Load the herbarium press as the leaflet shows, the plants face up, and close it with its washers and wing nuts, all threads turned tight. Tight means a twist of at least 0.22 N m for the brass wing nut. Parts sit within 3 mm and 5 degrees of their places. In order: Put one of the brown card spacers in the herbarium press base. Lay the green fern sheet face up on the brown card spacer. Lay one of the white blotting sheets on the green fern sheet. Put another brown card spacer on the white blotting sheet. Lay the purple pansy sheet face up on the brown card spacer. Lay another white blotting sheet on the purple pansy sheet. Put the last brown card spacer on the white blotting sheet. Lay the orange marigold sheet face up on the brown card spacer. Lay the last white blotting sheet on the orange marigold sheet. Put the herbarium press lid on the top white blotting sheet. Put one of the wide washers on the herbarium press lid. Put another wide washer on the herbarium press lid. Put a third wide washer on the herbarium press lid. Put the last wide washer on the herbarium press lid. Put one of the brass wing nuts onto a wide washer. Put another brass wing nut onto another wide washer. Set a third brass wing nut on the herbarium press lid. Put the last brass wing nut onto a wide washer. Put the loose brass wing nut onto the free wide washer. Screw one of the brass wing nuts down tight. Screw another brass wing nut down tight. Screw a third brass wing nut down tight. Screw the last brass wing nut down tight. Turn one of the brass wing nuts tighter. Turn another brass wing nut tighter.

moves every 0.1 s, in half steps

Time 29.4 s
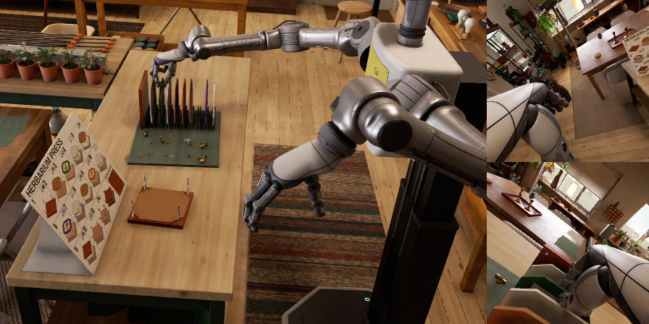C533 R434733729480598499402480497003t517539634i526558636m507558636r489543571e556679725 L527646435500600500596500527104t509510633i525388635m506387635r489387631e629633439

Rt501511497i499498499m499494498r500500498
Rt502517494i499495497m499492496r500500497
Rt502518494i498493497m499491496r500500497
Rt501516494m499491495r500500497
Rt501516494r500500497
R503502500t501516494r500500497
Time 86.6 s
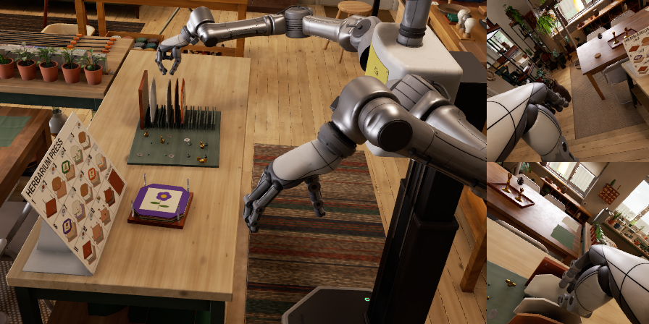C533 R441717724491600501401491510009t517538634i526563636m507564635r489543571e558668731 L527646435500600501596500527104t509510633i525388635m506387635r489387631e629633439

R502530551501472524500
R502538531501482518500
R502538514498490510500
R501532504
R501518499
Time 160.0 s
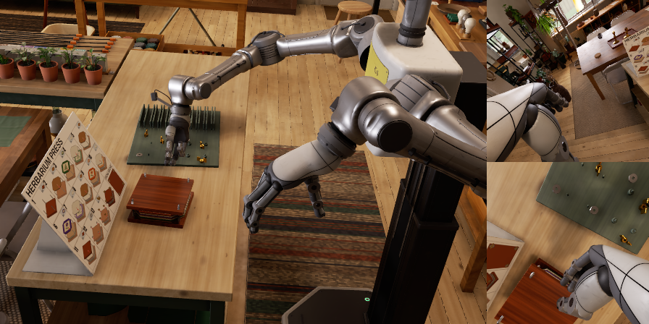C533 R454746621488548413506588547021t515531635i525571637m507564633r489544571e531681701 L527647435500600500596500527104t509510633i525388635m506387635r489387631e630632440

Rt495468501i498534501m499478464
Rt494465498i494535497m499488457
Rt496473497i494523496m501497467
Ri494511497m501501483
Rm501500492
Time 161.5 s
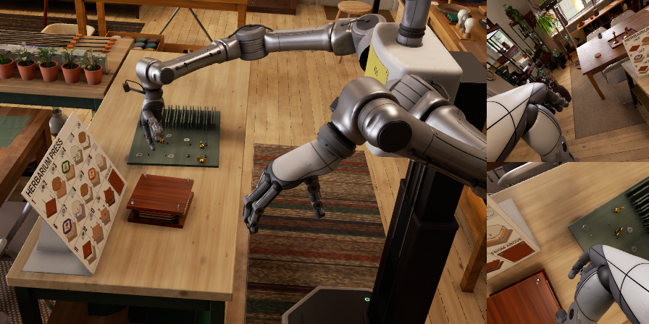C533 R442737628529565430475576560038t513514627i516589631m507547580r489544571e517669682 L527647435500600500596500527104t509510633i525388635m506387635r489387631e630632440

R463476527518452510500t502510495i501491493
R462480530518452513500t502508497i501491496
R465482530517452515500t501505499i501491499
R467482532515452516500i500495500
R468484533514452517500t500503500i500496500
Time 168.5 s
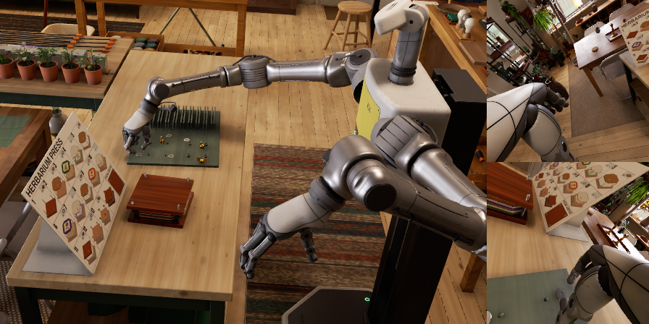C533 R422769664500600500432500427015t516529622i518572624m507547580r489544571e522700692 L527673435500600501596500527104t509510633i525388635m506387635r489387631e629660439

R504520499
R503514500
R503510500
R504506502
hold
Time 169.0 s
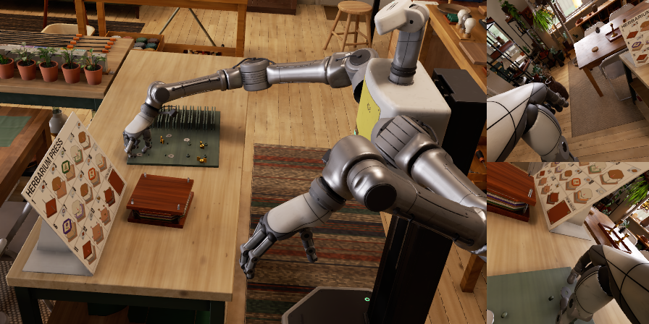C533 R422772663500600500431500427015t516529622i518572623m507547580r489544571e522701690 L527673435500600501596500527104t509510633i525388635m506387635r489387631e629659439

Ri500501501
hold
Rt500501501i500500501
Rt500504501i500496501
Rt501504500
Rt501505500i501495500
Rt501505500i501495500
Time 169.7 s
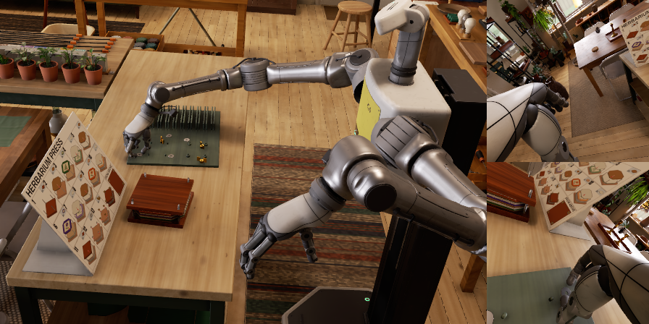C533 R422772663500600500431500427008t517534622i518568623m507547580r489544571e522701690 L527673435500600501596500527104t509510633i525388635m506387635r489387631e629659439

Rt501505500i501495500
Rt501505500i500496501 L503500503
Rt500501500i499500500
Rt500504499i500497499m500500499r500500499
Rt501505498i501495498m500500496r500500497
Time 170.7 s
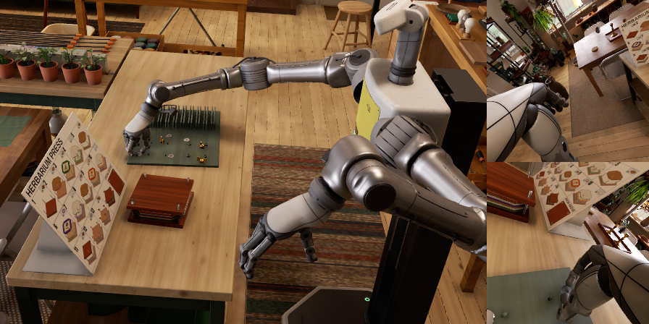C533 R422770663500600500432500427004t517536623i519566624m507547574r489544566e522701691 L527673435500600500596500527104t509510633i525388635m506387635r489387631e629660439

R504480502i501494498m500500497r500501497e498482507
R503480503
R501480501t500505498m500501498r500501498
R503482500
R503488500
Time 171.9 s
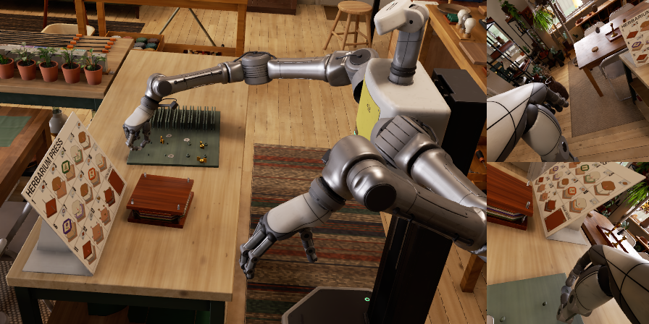C533 R423763662499600500432500426005t517536622i519566624m507548570r489545562e523697695 L527673435500600501596500527104t509510633i525388635m506387635r489387631e629660439

R523430445500490500500
R529422423499488499500
R533430405499486499500e492462500
R534442393500486500500e488466490
R534456388500486500500e479478475
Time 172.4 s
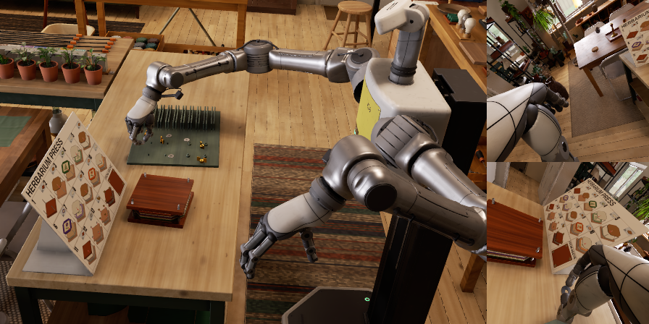C533 R430744640499600500441500419005t517536622i519566624m507548570r489545562e523688698 L527673435500600500596500527104t509510633i525388635m506387635r489387631e629659439

R532466389499486499500e474486464
R527472397499486499500e476486460
R522482413499486499500
R514500440499490499500
R508520468499494501500
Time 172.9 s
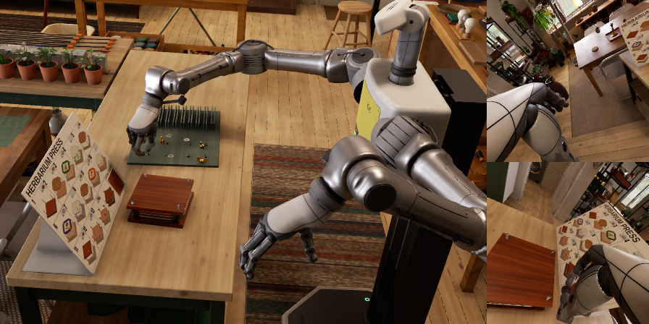C533 R436738615500600501451500413005t517536622i519566624m507548570r489545562e518686689 L527673435500600501596500527104t509510633i525388635m506387635r489387631e629659439

R505528487499496501500
R503526497
R503516503
R503506503
hold
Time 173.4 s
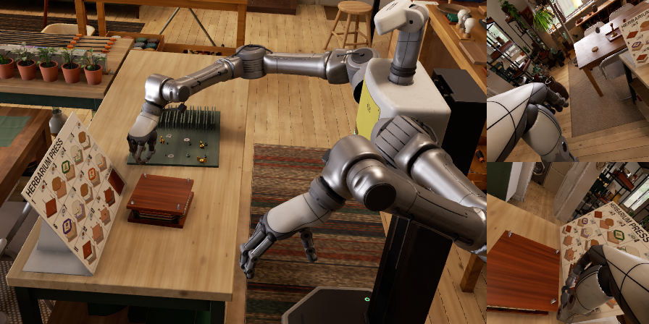C533 R436743613499600500453500412005t517536622i519566624m507548570r489545562e517689688 L527673435500600500596500527104t509510633i525388635m506387635r489387631e629660439

hold
R500510503
R498520504
R498528504
R500534503500500500500
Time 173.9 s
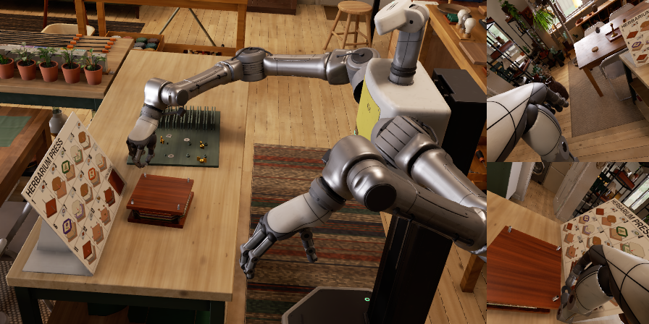C533 R436747613499600500452500412005t517536622i519566624m507548570r489545562e518691687 L527673435500600500596500527104t509510633i525388635m506387635r489387631e629660439

R503536503
R503532503
R503524503
R501516501
R501512501
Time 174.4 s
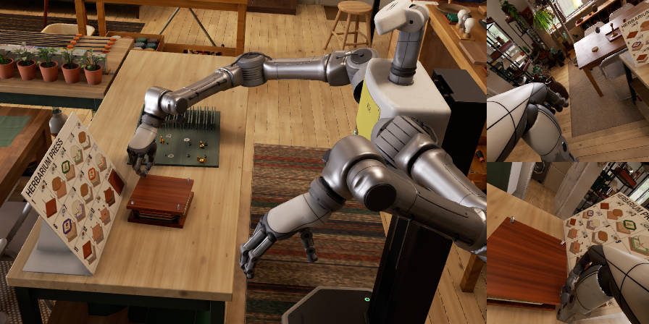C533 R436754613500600500453500412005t517536622i519566624m507548570r489545562e518695686 L527673435500600500596500527104t509510633i525388635m506387635r489387631e629660439

R503508500
hold
R503504503
hold
hold
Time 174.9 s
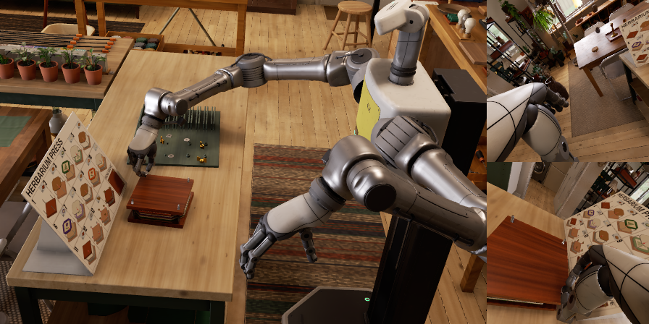C533 R436755613500600500453500412005t517536622i519566624m507548570r489545562e518695686 L527673435500600501596500527104t509510633i525388635m506387635r489387631e629660439

R503506503
R501512501
R501514501
R503514503
hold
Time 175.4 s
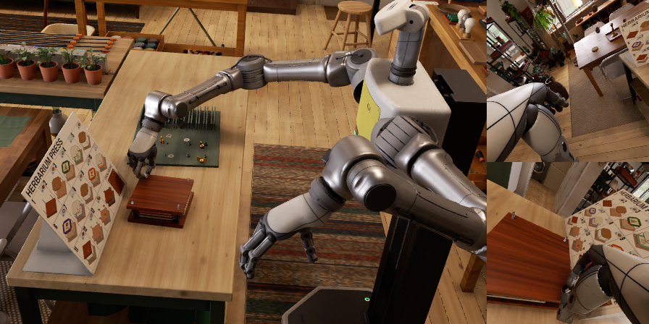C533 R436758613500600500452500412005t517536622i519566624m507548570r489545562e518697685 L527673435500600500596500527104t509510633i525388635m506387635r489387631e629659439

hold
R501500501
hold
Rt500504499i500495498r500501500
Rt500501500i500498500r500501500
R503498503t500499500i500501500r500499500
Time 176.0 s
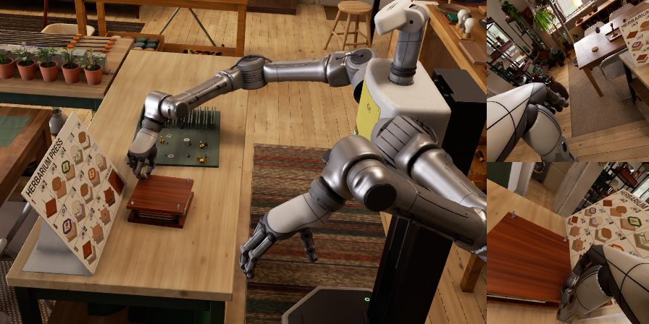C533 R436758613500600500452500412005t517536623i518566624m507548570r489546562e518697685 L527673435500600500596500527104t509510633i525388635m506387635r489387631e629660439

R503490503r500499500
R501478504t500499500i500502500
R505458511499502499500t499496500i499504500m500499504r500499504e497470511
R511440526499508499500t499493500i499506500m500499506r500499506
R520440561500514500500m500499507r500499506
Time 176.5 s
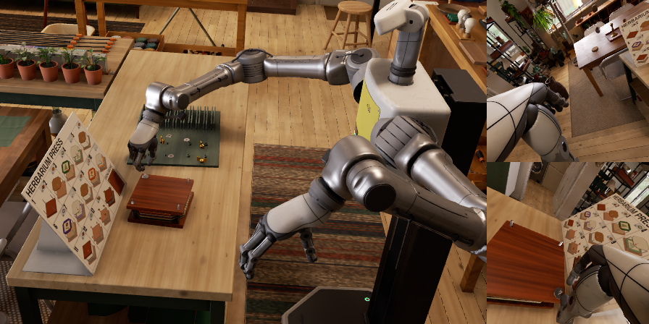C533 R436751615500600500451500413009t517533622i518569624m507547573r489544565e519691690 L527673435500600501596500527104t509510633i525388635m506387635r489387631e629659439

R530450598500520500500m500500505r500500505
R538472621500522500500m500500504
R541492630499522499500e563480589
R539508631500520497500r500500501e565482579
R538518630500520497500e569486572
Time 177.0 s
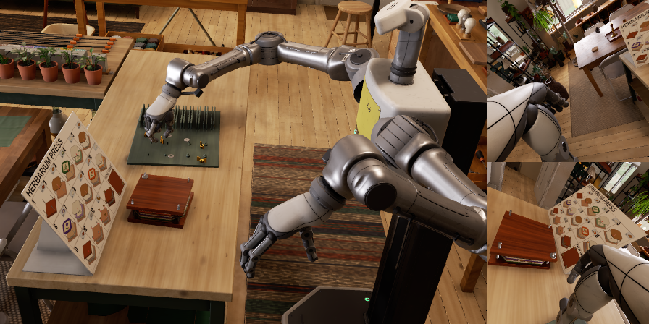C533 R445742643500600500435500424016t516528622i518573624m507547580r489544571e535685714 L527673435500600501596500527104t509510633i525388635m506387635r489387631e629659439

R539526628500520500500e572490567
R539530628500518500500e569490558
R538536624501518499500e565490548
R535540621501520499500
R531540605500520500500
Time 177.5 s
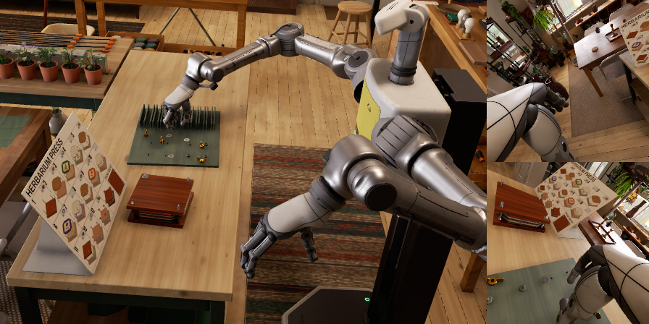C533 R455751681500600500421500438016t516528622i518573624m507547580r489544571e554683730 L527673435500600501596500527104t509510633i525388635m506387635r489387631e629659439

R526540588500518500500
R518544560500514500500
R512548533500508500500
R505542514501504499500
R503532506
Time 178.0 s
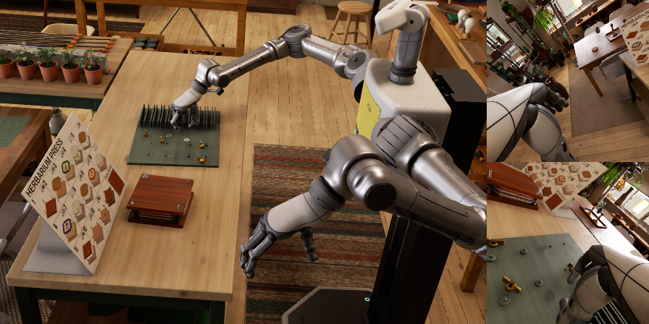C533 R460762696501600500415500447016t516528622i518573624m507547580r489544571e561686733 L527673435500600500596500527104t509510633i525388635m506387635r489387631e629659439

R503516500
R503506500
hold
hold
R504508496
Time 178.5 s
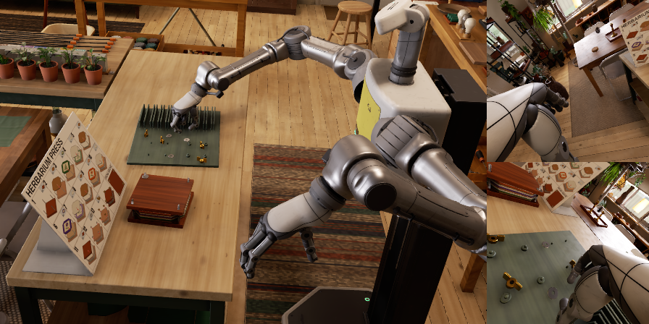C533 R460764696501600500415501448016t516528622i518573624m507547580r489544571e560687733 L527673435500600500596500527104t509510633i525388635m506387635r489387631e629659439

R506516492500500503500
R507524487
R509528486
R507524490
R504520496
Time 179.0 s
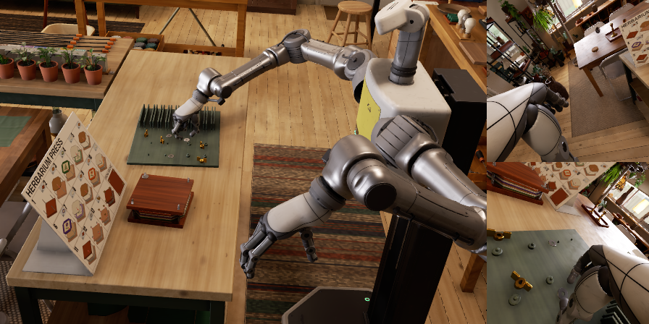C533 R461769693500600500415500448016t516528622i518573624m507547580r489544571e561691733 L527673435500600500596500527104t509510633i525388635m506387635r489387631e629659439

R503516500
R501510501
R501506501
hold
hold
Rt501504500i500497500
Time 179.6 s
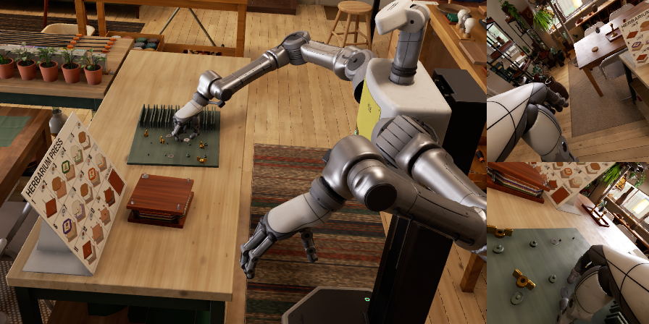C533 R461772693499600500415500448015t516528622i518573623m507547580r489544571e561692732 L527673435500600500596500527104t509510633i525388635m506387635r489387631e629659439

Rt501505500i500495500
Rt501505500
Rt501505500i501496501
Rt501505500i501496501
Rt501505500i501496501
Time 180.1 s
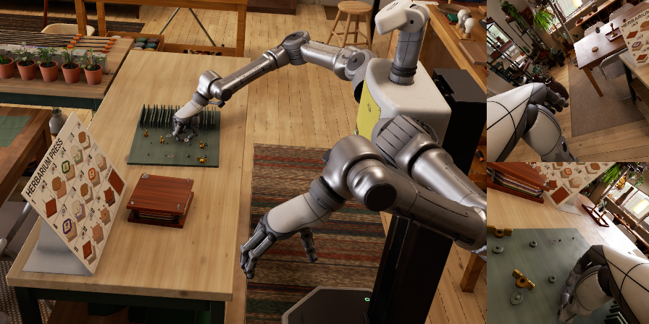C533 R461772693499600500415499448004t517536622i519567624m507547580r489544571e561692732 L527673435500600500596500527104t509510633i525388635m506387635r489387631e629659439

Rt501505500i500495500
Rt500501499i499499499
Rt500504498i500496498m500500498r500500498
Rt501505498i501495498m500500496r500500497
R503504503r500500497
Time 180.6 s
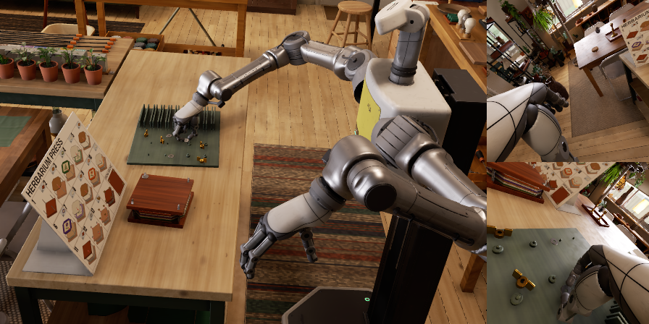C533 R461772692499600500415499448004t517537622i518567623m507547577r489544569e561692732 L527673435500600500596500527104t509510633i525388635m506387635r489387631e629659439

R503500503m500500497r500500497
R504494502t500505498m500500497r500500497
R503486500t500505498m500500497r500500497
R501480501t500505498m500500497r500501497
R501478501m500500497r500501497e500480503
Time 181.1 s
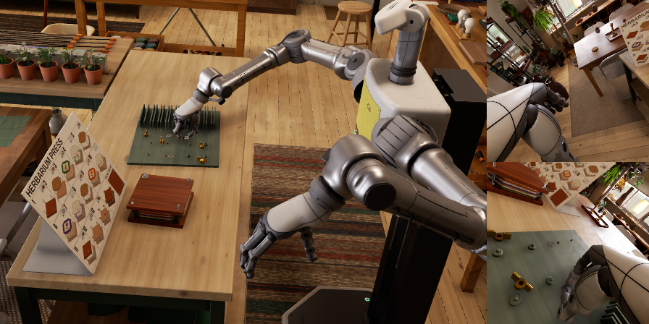C533 R461768693499600500415500448004t517537622i518567624m507547572r489544564e561690733 L527673435500600500596500527104t509510633i525388635m506387635r489387631e629659439

R503480500e500480503
R503482500t500505499m500501498r500501498e496484501
R501488501
R501494501
hold
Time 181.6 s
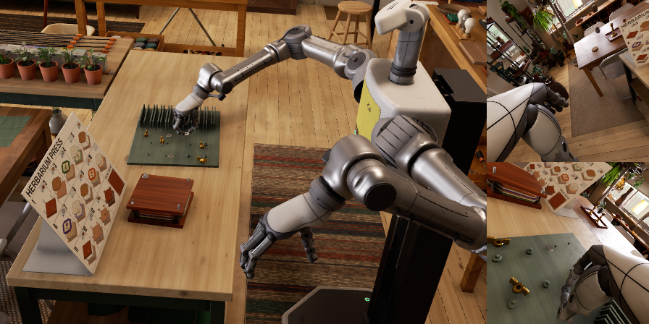C533 R461765693500600500415500448004t517537623i518567624m507548570r489545562e561687733 L527673435500600500596500527104t509510633i525388635m506387635r489387631e629659439

hold
hold
R503484480500490500500
R503462456500480500500
R505446427500468500500
R508440401499460499500
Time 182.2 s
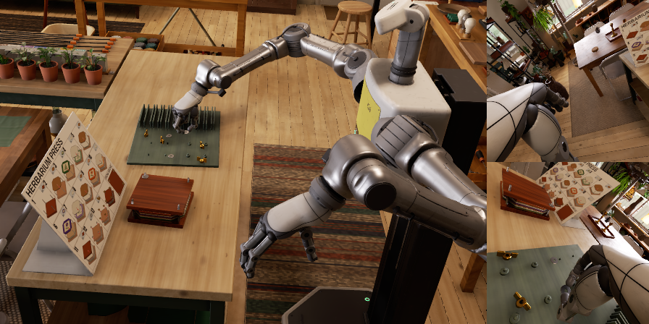C533 R462757684499600500423500436004t517537623i518567624m507548570r489545562e559684732 L527673435500600500596500527104t509510633i525388635m506387635r489387631e629659439

R511444387499458499500
R513454380500458500500
R513462377500460500500e443494463
R514466376499462499500
R516470377499462499500
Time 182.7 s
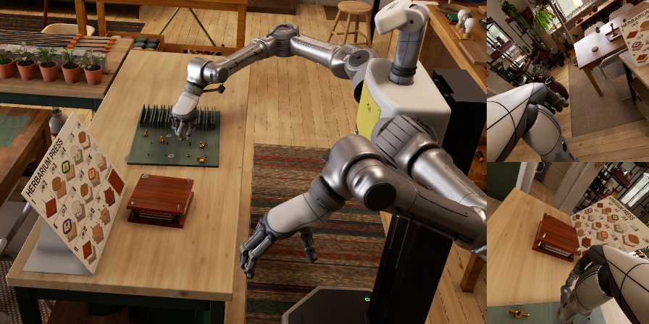C533 R464746654499600501450500413004t517537623i518567624m507548570r489545562e546683724 L527673435500600500596500527104t509510633i525388635m506387635r489387631e629659439

R516472377499460499500
R516474380500460500500
R518478383499460501500
R518480394497460500500t500505498e441500432
R513486413499464499500
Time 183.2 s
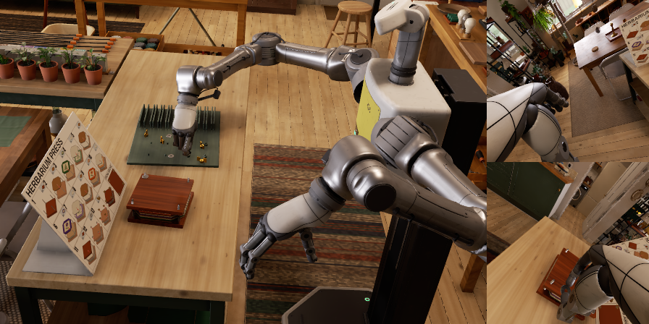C533 R469738618500600500490500401004t517537623i518567624m507548570r489545562e529685708 L527673435500600500596500527104t509510633i525388635m506387635r489387631e629659439

R511506439500474500500
R509524466499486501500
R505530487
R503528500
R503516503500500500500
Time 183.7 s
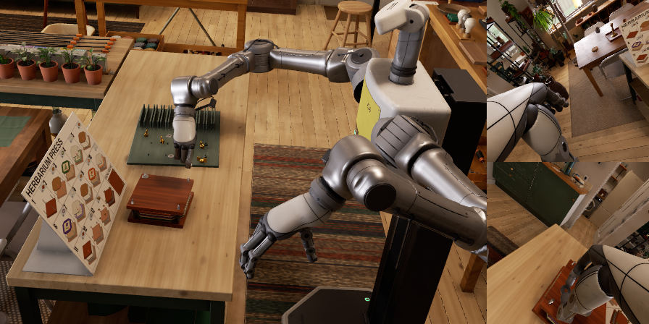C533 R470742609500600500503500400004t517537623i518567624m507548570r489545562e524689700 L527673435500600500596500527104t509510633i525388635m506387635r489387631e629659439

Rt500505498
Rt500505498
Rt500505498
R501502501t500505498
R500510503t500505498
